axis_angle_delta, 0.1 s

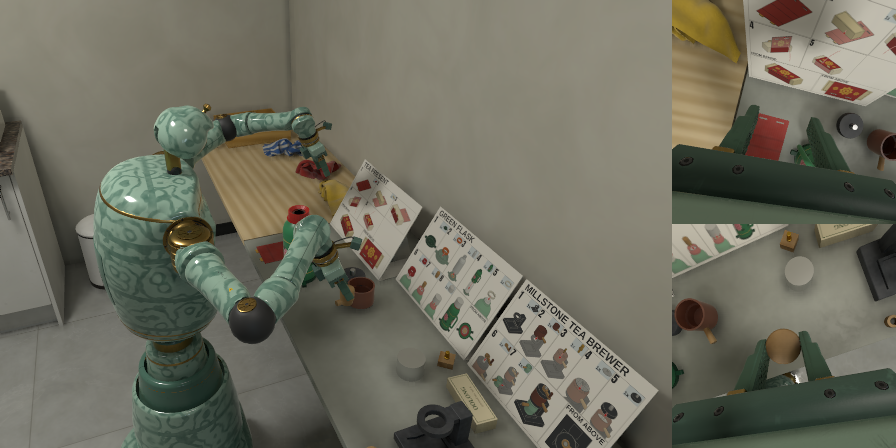R 433 -359 1035, 42 -7 -90, -14 -99 1, 36. L 612 272 1073, 37 2 -93, 6 -100 0, 58. Base. Camera -28 -1382 1908, 33 79 -51, 92 -38 1

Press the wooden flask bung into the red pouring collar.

right position: 0.4 5.3 1.3; rotation: 0.00 0.01 1.00 6.0; gripper: 2.6
left position: 0.0 0.0 0.0
base: 0.0 0.0 0.0
